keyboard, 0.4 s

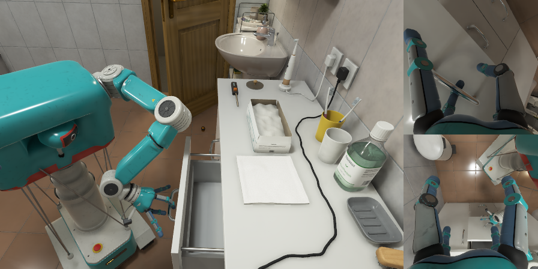R -481 374 282, 0 100 0, 73 0 68, 126, tips 0 -73 123, 72 0 123, 0 72 123, -72 0 123. L -108 730 457, 77 64 -2, -64 77 1, 37, tips 0 24 123, 94 0 110, 0 -27 124, -94 0 110. Camera 1402, 1 64 77, 100 -2 0

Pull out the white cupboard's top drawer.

L> a85 f1 w3 j2 x17 middle 0 3 -2
